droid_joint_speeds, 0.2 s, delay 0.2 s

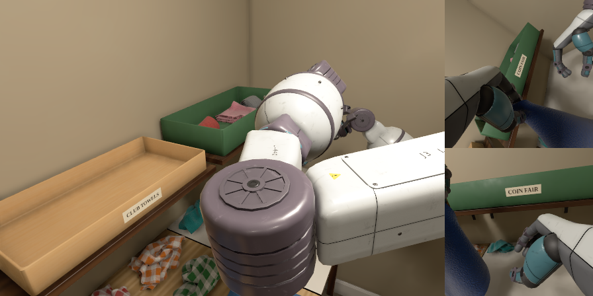R joints 9 13 -1 129 34 -72 32, 571 -113 1047, 21 63 -75, 98 -11 18, 36, tips 21 30 153, 30 86 155, 6 86 154. L joints 83 50 -76 133 38 -71 36, 587 64 1192, 43 13 -89, -68 70 -23, 1, tips 23 -48 152, 30 -69 154, 6 -69 153. Torso joints 569. Base. Camera 200 773 1518, 57 -71 -41, -79 -61 -5

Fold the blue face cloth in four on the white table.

[-0.38, -0.01, 0.13, -0.10, 0.34, 0.52, 0.16, 0.66, -0.004, -0.005, 0.000, 0.000, 0.000, 0.000, 0.000, 0.007, 0.000, 0.01, -0.04, -0.03, 0.02, -0.10, -0.08, 0.01, 1.00, 0.000, 0.000, 0.000, 0.000, 0.000, 0.000, 0.000, 0.000, 0.000, 0.000, 0.000, 0.000, 0.00]
